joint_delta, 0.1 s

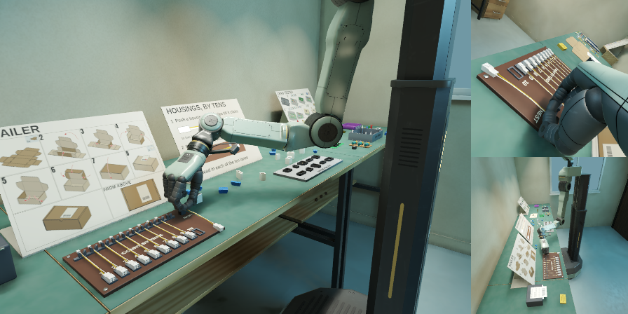R joints -39 4 96 41 -73 -61, 361 416 801, -1 19 -98, -10 98 19, 0, tips 25 49 128, 25 64 130, 8 54 76, -14 51 68. Torso joints 674. Base. Camera -207 944 1157, 57 -78 -26, -81 -59 -2

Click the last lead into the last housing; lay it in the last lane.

R499499501499502501500t500510493i502491495m500499501r500499501 B500500500
